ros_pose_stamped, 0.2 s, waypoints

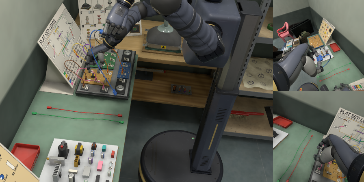R 541 77 968, 1 34 -94, 100 -2 0, 13, tips 15 27 124, 15 66 126, 6 43 74, -10 40 66, -22 39 59. L 479 191 1238, 42 0 -91, -1 -100 0, 9, tips 18 -30 106, 18 -63 108, 7 -45 63, -10 -42 56, -22 -42 51. Base. Camera 308 1279 1899, 1 -76 -65, -99 -8 7
right_pose: {position: {x: 0.5410, y: 0.0774, z: 0.9681}, orientation: {x: -0.703, y: -0.690, z: -0.124, w: 0.122}}
right_gripper: {position: 0.0126}
right_thumb: {thumb_x: 0.0148, thumb_y: 0.0270, thumb_z: 0.1243}
right_index: {index_x: 0.0152, index_y: 0.0661, index_z: 0.1256}
right_middle: {middle_x: 0.0064, middle_y: 0.0433, middle_z: 0.0739}
right_ring: {ring_x: -0.0097, ring_y: 0.0398, ring_z: 0.0663}
right_little: {little_x: -0.0216, little_y: 0.0391, little_z: 0.0592}
left_pose: {position: {x: 0.4789, y: 0.1907, z: 1.2378}, orientation: {x: 0.977, y: -0.006, z: 0.215, w: 0.001}}
left_gripper: {position: 0.0089}
left_thumb: {thumb_x: 0.0183, thumb_y: -0.0301, thumb_z: 0.1065}
left_index: {index_x: 0.0180, index_y: -0.0629, index_z: 0.1080}
left_middle: {middle_x: 0.0066, middle_y: -0.0451, middle_z: 0.0627}
left_ring: {ring_x: -0.0104, ring_y: -0.0420, ring_z: 0.0563}
left_little: {little_x: -0.0219, little_y: -0.0422, little_z: 0.0512}
base: {forward: 0.0000, left: 0.0000, turn_left: 0.000}

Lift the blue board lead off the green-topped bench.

right_pose: {position: {x: 0.5409, y: 0.0775, z: 0.9682}, orientation: {x: -0.703, y: -0.690, z: -0.124, w: 0.122}}
right_gripper: {position: 0.0124}
right_thumb: {thumb_x: 0.0151, thumb_y: 0.0265, thumb_z: 0.1243}
right_index: {index_x: 0.0145, index_y: 0.0659, index_z: 0.1256}
right_middle: {middle_x: 0.0063, middle_y: 0.0432, middle_z: 0.0734}
right_ring: {ring_x: -0.0097, ring_y: 0.0398, ring_z: 0.0664}
right_little: {little_x: -0.0214, little_y: 0.0392, little_z: 0.0592}
left_pose: {position: {x: 0.4789, y: 0.1907, z: 1.2379}, orientation: {x: 0.977, y: -0.006, z: 0.215, w: 0.001}}
left_gripper: {position: 0.0000}
left_thumb: {thumb_x: 0.0186, thumb_y: -0.0353, thumb_z: 0.1042}
left_index: {index_x: 0.0191, index_y: -0.0561, index_z: 0.1051}
left_middle: {middle_x: 0.0066, middle_y: -0.0443, middle_z: 0.0632}
left_ring: {ring_x: -0.0106, ring_y: -0.0422, ring_z: 0.0562}
left_little: {little_x: -0.0212, little_y: -0.0413, little_z: 0.0516}
